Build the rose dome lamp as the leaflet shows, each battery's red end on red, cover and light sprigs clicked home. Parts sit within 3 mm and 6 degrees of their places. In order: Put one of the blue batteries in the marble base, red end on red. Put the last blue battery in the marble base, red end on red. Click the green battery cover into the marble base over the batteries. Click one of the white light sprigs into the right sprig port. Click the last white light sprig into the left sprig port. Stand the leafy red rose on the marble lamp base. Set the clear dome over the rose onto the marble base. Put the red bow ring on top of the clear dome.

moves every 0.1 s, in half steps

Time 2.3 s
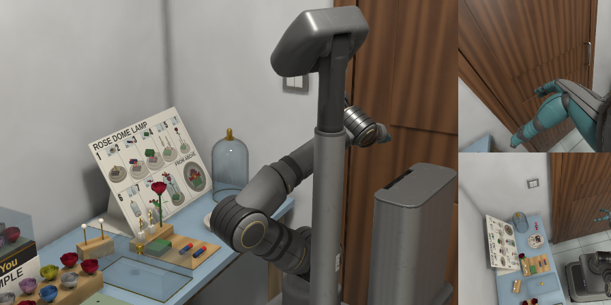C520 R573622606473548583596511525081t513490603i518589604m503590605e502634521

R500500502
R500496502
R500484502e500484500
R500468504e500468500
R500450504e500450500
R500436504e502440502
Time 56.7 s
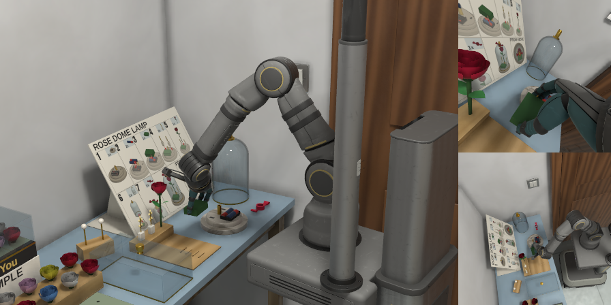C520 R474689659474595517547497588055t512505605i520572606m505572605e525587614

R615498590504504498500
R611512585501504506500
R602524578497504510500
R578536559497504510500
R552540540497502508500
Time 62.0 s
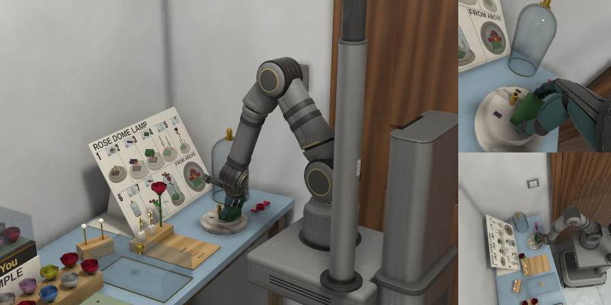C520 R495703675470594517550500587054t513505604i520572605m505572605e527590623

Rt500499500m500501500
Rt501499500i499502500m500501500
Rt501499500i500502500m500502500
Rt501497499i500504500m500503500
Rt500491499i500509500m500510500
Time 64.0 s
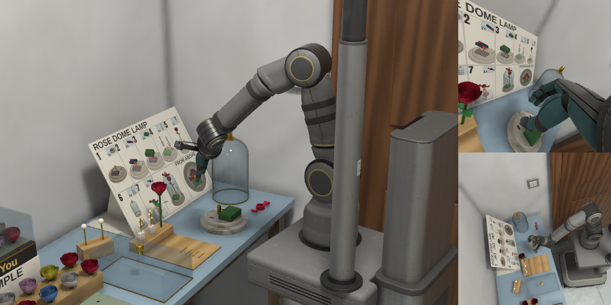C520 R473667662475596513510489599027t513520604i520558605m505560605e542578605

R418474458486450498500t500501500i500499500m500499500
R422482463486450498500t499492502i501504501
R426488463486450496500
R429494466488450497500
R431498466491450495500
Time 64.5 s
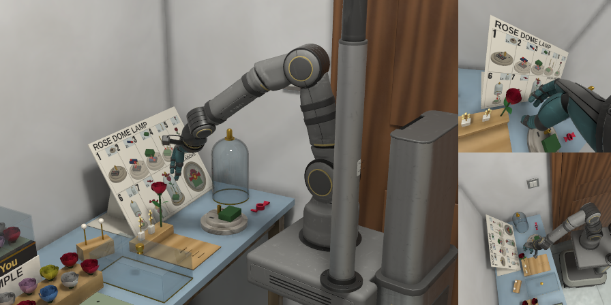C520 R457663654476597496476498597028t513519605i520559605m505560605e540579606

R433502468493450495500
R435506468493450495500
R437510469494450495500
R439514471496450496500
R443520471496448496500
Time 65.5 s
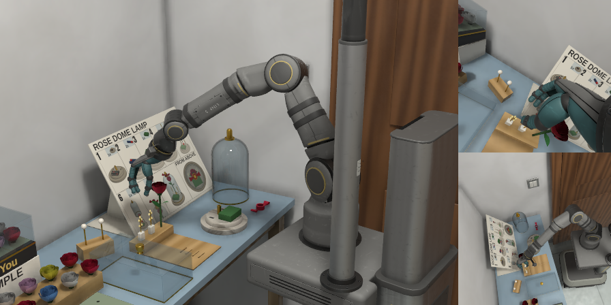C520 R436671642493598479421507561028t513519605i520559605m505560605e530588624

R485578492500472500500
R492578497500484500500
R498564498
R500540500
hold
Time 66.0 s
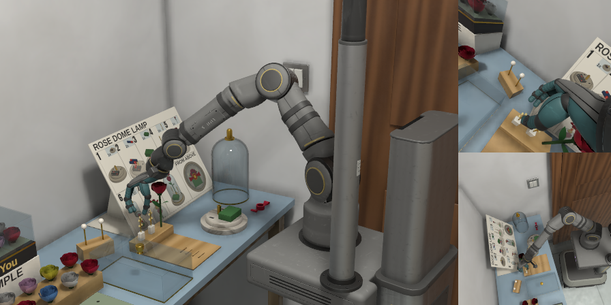C520 R434685641496598479414507550028t513519605i520559605m505560605e526595631

hold
hold
R502500500
hold
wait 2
R500512502t500502500i500498500m500499501
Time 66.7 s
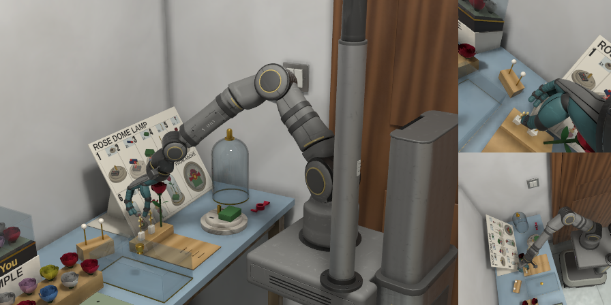C520 R434686641496598479414507550028t513519605i520559605m505560605e525596631

R502526502t500504499m500499500
R502544500t501510498i499495499m500496499
R502556498t500501500i500499500m500499500
R504562500498498500500
R504562500
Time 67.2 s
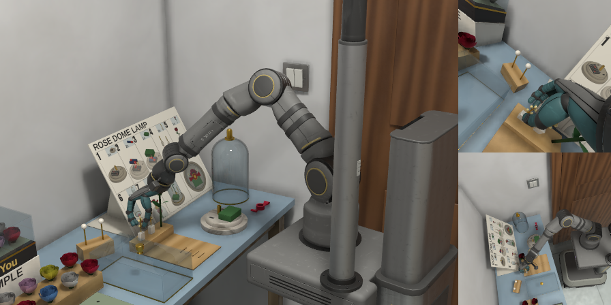C520 R434695641496598479414507550022t513523604i520557605m505558605e522598631

R502554500i500501500
R502544500
R500528500t500499500
hold
R502506502
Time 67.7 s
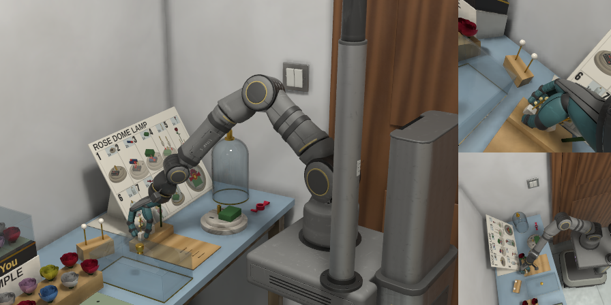C520 R434702641496597478413507549024t512521604i520557605m505558605e518602631

hold
hold
Rt500503500i500497500m500497500
Rt500505500i500495500m500495500
R500498500i500495500m500495500
Rt500504500i500495500m500495500
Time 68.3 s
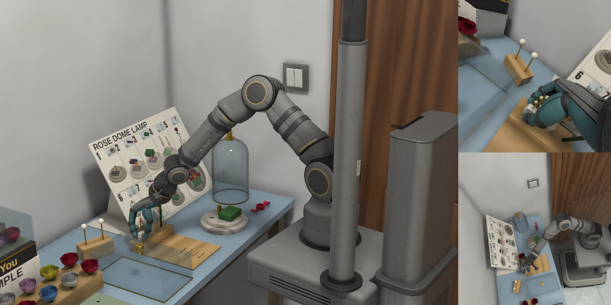C520 R435702641496597478413507549016t513525604i520553605m505554605e518602631

Rt500504500i500495500m500495500
Rt500504500i500495500m500495500
Rt500504500i500495500m500495500
Rt500503499i499498499m500498499
Rt501510496i499495498m500496497
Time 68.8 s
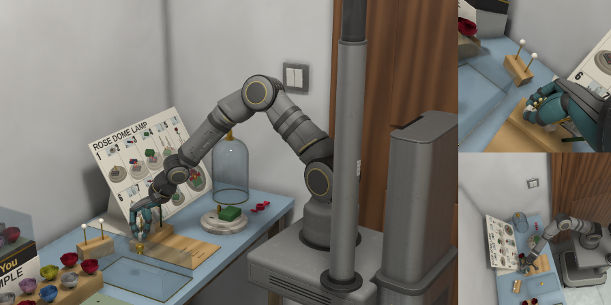C520 R434702641496597478413507549009t513527605i520549606m505549606e518602631

Rt502517493i498492496m500493495
Rt502519493m499492496
Ri498491496m499491496
hold
hold
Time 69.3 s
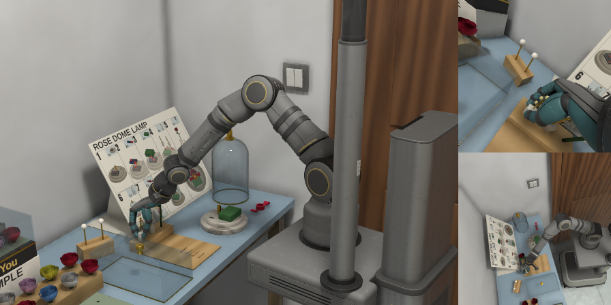C520 R434702641496597478413507549007t513529604i520549605m505549605e518602631

R502478500
R502454500
R502418502500504500500e539464496
R506390503500508500500
R516382504502522502500
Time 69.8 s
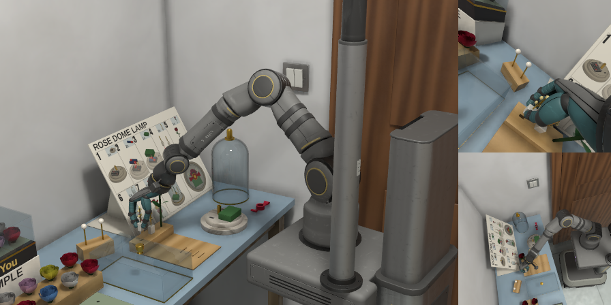C520 R435692641495598478414507551007t513529604i520549605m505549605e522598631

R529386507502534502500
R549400512504546504500
R564414517504550504500
R580428523506552505500
R589440528507552505500
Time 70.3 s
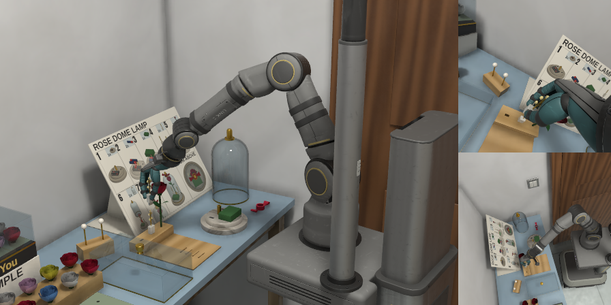C520 R443673643487598483431504572007t513529604i520549605m505549605e533584617

R593452533511552505500
R594460537513552508500
R592468543515550508500
R591476547517550508500
R587484552519548506500
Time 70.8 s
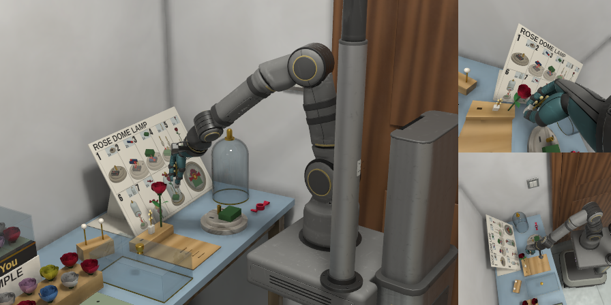C520 R461665651479598497459494591007t513529604i520549605m505549605e544578604

R584490556519550506500
R581496564519550506500
R576502571515550506500
R572510579509552505500
R567518584504552504500
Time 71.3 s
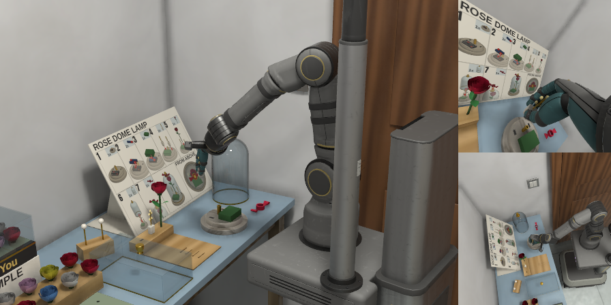C520 R477664664477596516492482598007t513529604i520549605m505549605e547577601

R558528587494552503500
R551536586485550504500
R541544583479548504500
R533552578475546505500
R527564567475546503500
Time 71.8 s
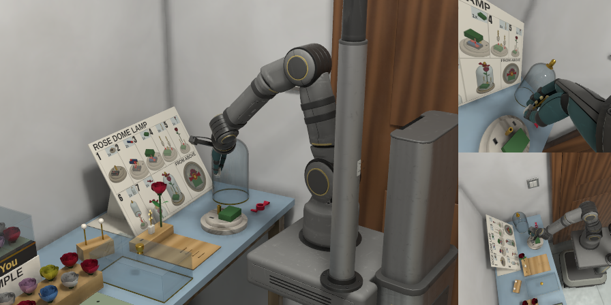C520 R487671680480597514525491596007t513529604i520549605m505549605e541580611

R520576557477546503500
R515594542484542502500
R509604527490534501500
R505598513
R502582504
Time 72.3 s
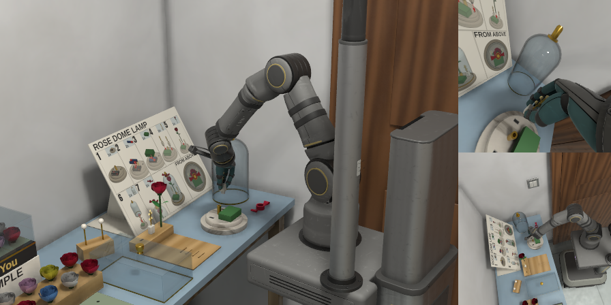C520 R489689688481598508549502587007t513529604i520549605m505549605e531588624

R502552502500504500500
hold
hold
R500502500
hold
hold
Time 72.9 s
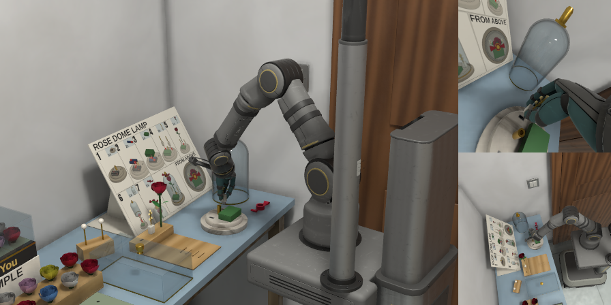C520 R490696688482598509551502586007t513529604i520549605m505549605e527591626

hold
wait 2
R500510500500502502500t501517493i499491497m500492497
R500518500500502504500
R498524500
R500522500
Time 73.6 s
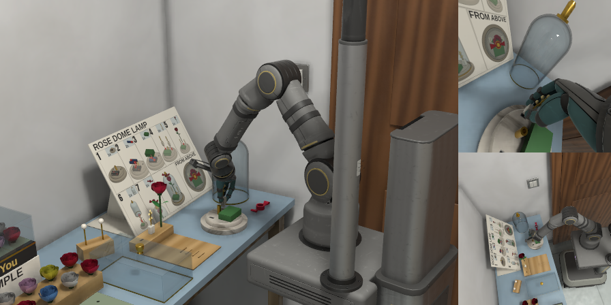C520 R489698688480598509552503586007t512530604i521549605m505549606e526592627

R500518500
R500516500
hold
hold
hold
hold
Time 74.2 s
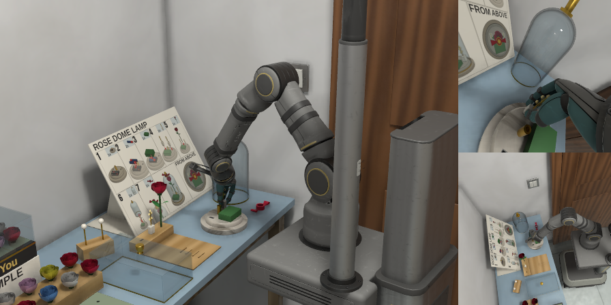C520 R489700688480598509552503586007t512530604i521549605m505550606e525594628

R500506500
R500512500
R500516500t502516494m499490495
R500516502
hold
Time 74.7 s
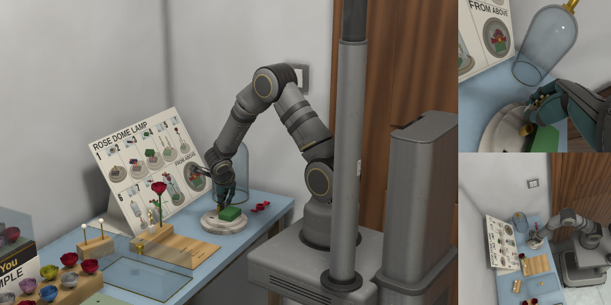C520 R489702688480598509552503586007t512530604i521549605m505549605e524594628

R500510500
hold
R500508500
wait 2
R500500500
R500494500
R500494500
R500494500
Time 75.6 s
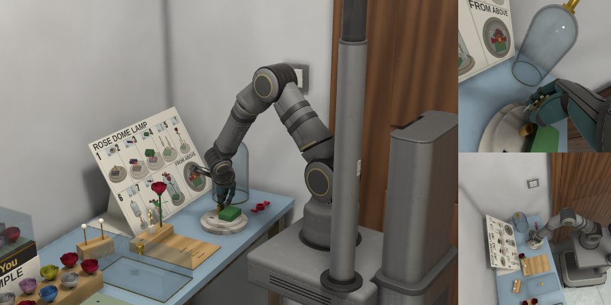C520 R489702688480598509552503586007t512529604i521548605m505549605e524594628

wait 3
R502498502t501508497i499495498m500495498
Rt501500500i500499500m500499500
Rt500499500i500501500m500501500
R502498502t500499500i500502500m500502500
Rt500499500i500503500m500503500
R502500502t500498500i500503500m500503500
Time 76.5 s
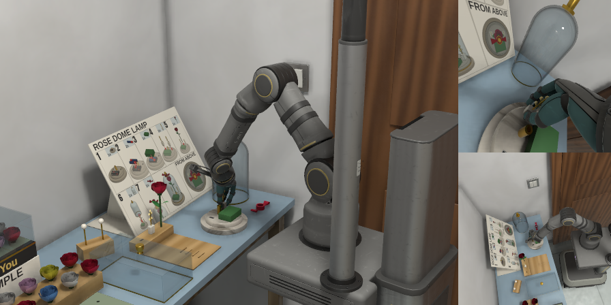C520 R489702688480598509552503586013t512526604i521551605m505552606e525594628

Rt500498500i500503500
hold
R500496500
R500478500i500502500m500501500
R500454500t501498500i499503500m500503500
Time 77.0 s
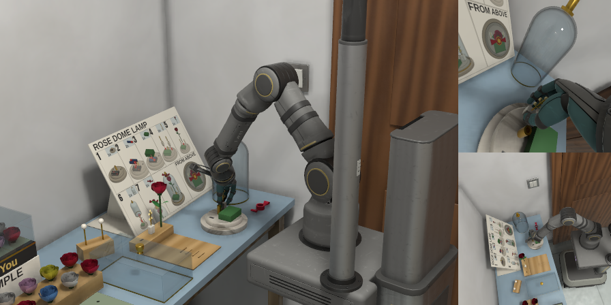C520 R490700688480598509552503586017t512525604i521554605m505554606e525594628

R500420500500498500500t501494500i499506500m500506499
R500392500498492498500
R496382498499480494500
R491386495501466490500
R483396488504456486500
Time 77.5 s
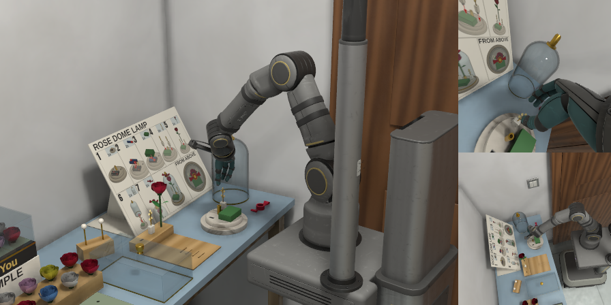C520 R489681688482598507542501591028t513519604i520559605m505559605e534586621

R474404483506452485500
R465412476510452483500
R455420469514452483500
R448428462516452484500
R441434455518450484500
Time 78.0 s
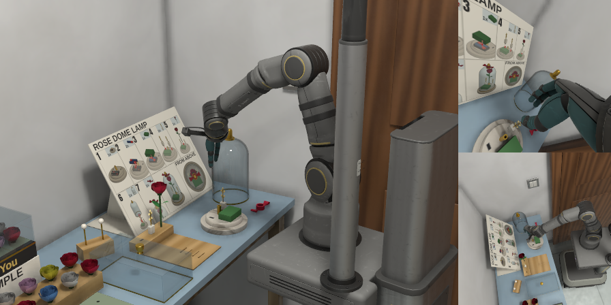C520 R481664682491599510510491599028t513519604i520560605m505560605e540580613

R435444450516450486500
R428452445516450486500
R422462443512450487500
R418470440508450487500
R416480440504450486500
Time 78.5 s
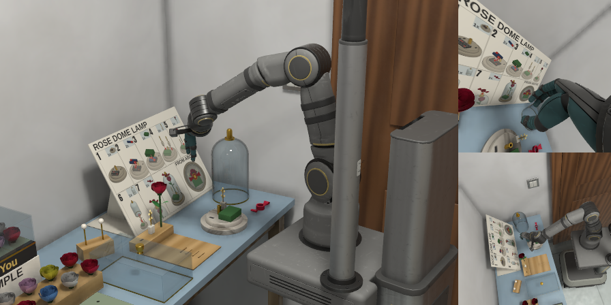C520 R467656671496599516476483596028t513519604i520560605m505560605e541579608

R416490440498448486500
R418502440494450483500
R420512443492450481500
R422522445490452479500
R426530447490452479500
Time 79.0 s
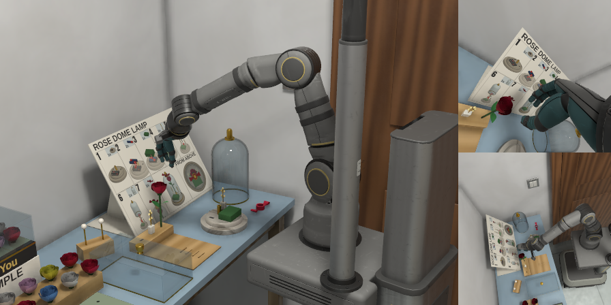C520 R452657660503599512444492582028t513519604i520560605m505560605e537581611

R431542452490452479500
R437554457493452477500
R448566464496452479500
R457578469500452480500
R470592478502458486500
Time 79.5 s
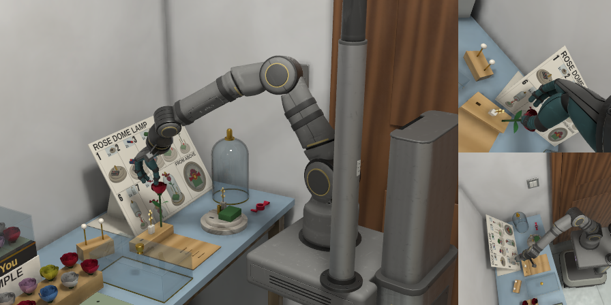C520 R441669652514598512420504560028t513519604i520560605m505560605e528587618

R481604486503466490500
R493598493501478494500e460530514
R498582496
R500552500
hold
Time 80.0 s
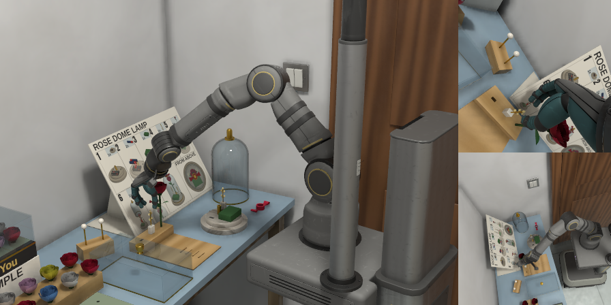C520 R439685650516598515414507550028t513519604i520560605m505560605e520593621

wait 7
R502498502
hold
hold
R502512502t500501500i500499500
R502526502t501507499i500496499m500497499
R504546500500498500500t500501500i500499500m501500500
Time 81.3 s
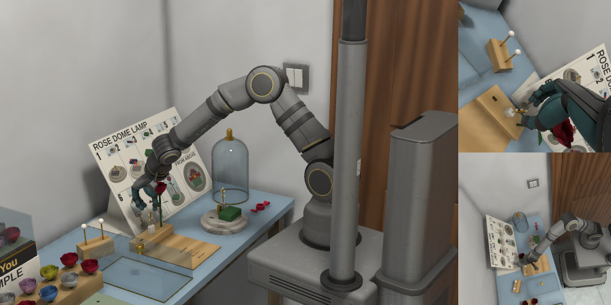C520 R439687651516598515414507550026t513520604i520558605m505559605e519594622

R504558500t501508499i500496500m500497500
R504564500t500498501i500500501m500500501
R502562500t500504500i500498500m500498500
R502556500t499497501i500501500m500500501
R502546500
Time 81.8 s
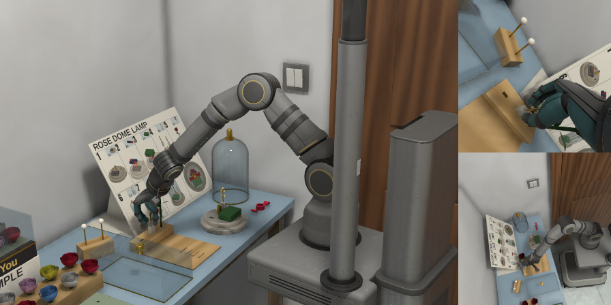C520 R440698650516598515413507549020t513524604i520556605m505557605e514598622

hold
Rt500498500i500501500
R500504502
hold
hold
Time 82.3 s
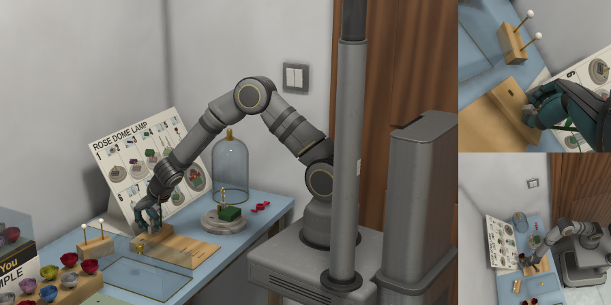C520 R440702650516598515413507549024t513521604i520558605m505558606e513600622

Rt500503500i500497500m500496500
Rt500505500i500495500m500494500
Rt500505500i500495500m500494500
Rt500504500i500495500m500494500
Rt500504500i500495500m500494500
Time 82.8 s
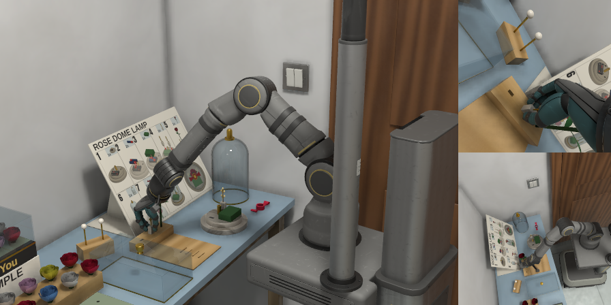C520 R440702651516598515413507549012t513526604i520552605m505550606e513600622

Rt500504500i500495500m500494499
Rt500501500i500494500m500498499
Rt500504499i500498499m500497498
Rt501512496i499495498m500494497
Rt502519493i498493497m499491496
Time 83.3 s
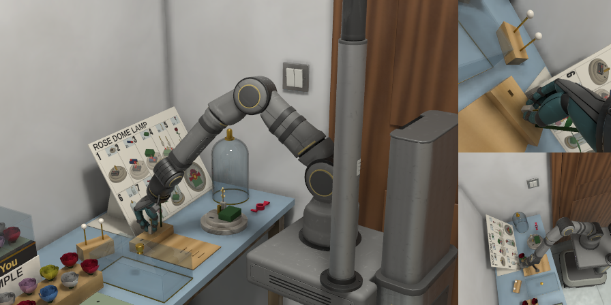C520 R440702651516598515413507549008t513528604i520549605m506548605e513600622

Rt502520493i498492497m499491496
Rt502519493i498491497m499490496
Ri498491496m499490495
hold
hold
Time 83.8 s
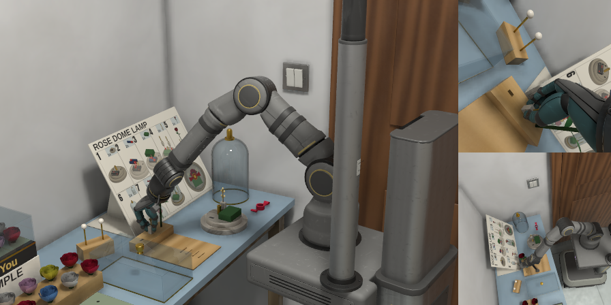C520 R440702651516598515413507549007t513529604i519549605m505547605e513600622

R502480500
R502456500
R502420502
R502390502
R502368502
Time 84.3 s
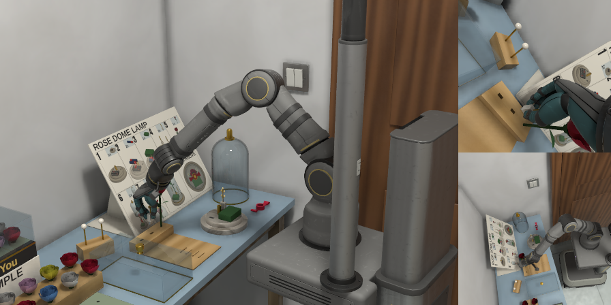C520 R440690651516598515413507550007t513529604i519549605m504547605e517596622

R502356500
R504356500500496502500
R510364503502492504500
R521396510502482514500
R532432516505474523500t501518493m500491496
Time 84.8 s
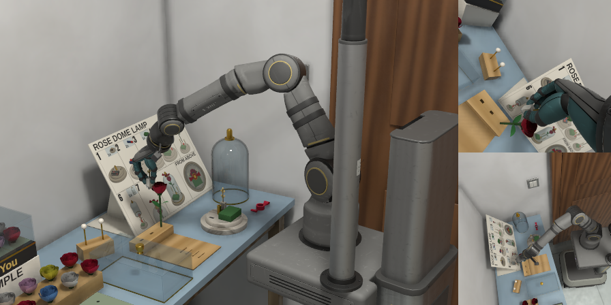C520 R441665651511598516411503545007t513529604i519549605m504547605e530587620

R540464519507468531500
R544482521508468537500
R546492521510470539500
R546498521510470539500
R550502522512470538500
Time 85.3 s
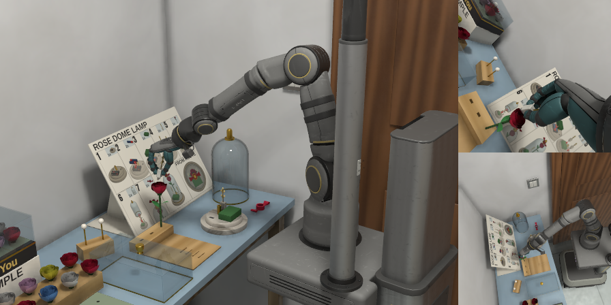C520 R449661655483596522406478525007t513529604i519549605m505548606e542580614

R552504524514466536500
R557506529517464526500
R561508533519460514500
R561514531518458498500
R557518529516458484500
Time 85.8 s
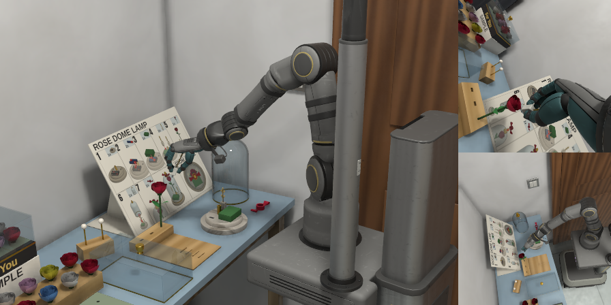C520 R459663661465590526406465497007t513529604i519549605m505548606e546579613

R553520528513460473500
R547522528512462467500
R545524527510462465500
R543528527508462465500
R543532527506460466500t500518493
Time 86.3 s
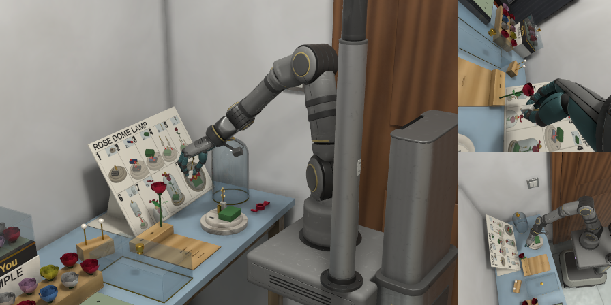C520 R469667666477594525406485470007t513529604i519549605m505548606e546580618

R545538527504458468500
R545544527501456474500
R545550527501454478500
R541556525498452482500
R536560522498450486500e490544567
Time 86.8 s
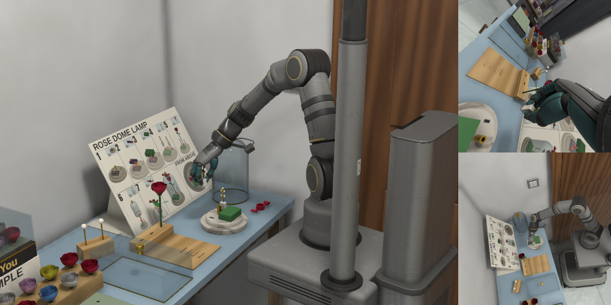C520 R477677671486597521418500443007t512529604i519549605m505548606e544585627

R530566520497448490500
R526570515497448494500
R521570512498450498500
R515570508498454498500
R507562505498462500500
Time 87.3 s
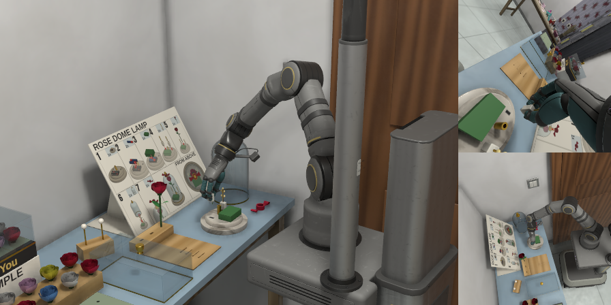C520 R482690673484598514441502419007t512529604i519549605m505548606e541595640

R504552502498472500500
R502534502500484500500
hold
hold
R500502500
hold
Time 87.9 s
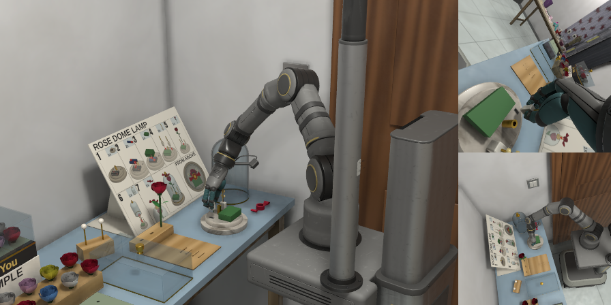C520 R482696674483598512449502414007t512529604i519549605m505548606e540601644

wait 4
R498504500502498496500
R498508500505494493500
R496512498505492489500
R498516498508490487500
R498518498505492489500
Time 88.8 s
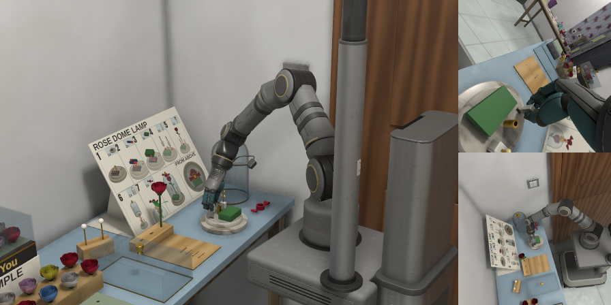C520 R482697673487598514452506412007t512529604i519549605m505548606e537601644

R498518500505494493500
R498518500
R500516500
hold
hold
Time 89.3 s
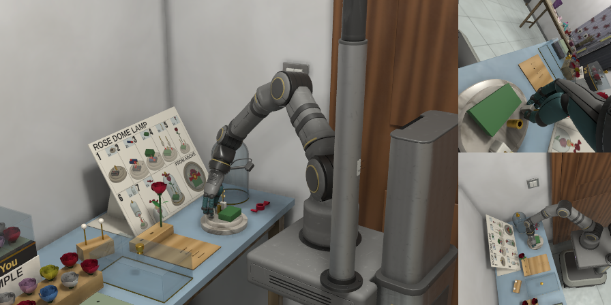C520 R481701673490598516455509411007t512529604i519549605m505548606e536603645

hold
hold
R500506500
R500512500
R500516500
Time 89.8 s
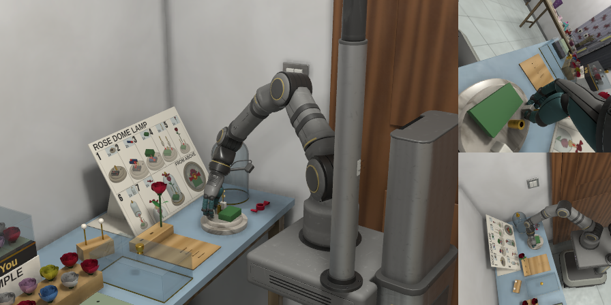C520 R481702673490598516455509411007t512529604i519549605m505548606e535603645

R502516500
hold
R500512502
hold
R500510502
hold
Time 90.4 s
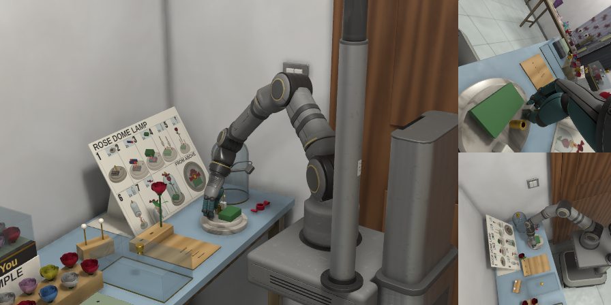C520 R482702673489598516455510411007t512528604i519548605m505547605e535604645

hold
R500506502
R500500502
R500496502
R500492502
Rt502519492i499492497
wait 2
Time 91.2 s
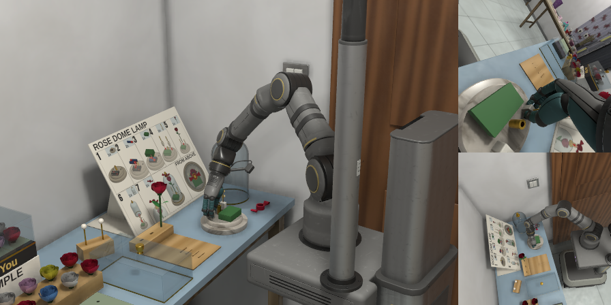C520 R482702673490598516455509411007t513529604i520549605m505548606e535604645

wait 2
R498496498t500509497i500495499m500495498
R498498496t499500500i500499500m500499500
Rt500499500i500501500m500501500
Rt500499500i499502500m500502500
Rt500499500i500503500m500503500
Rt500499500i500503500m500503500
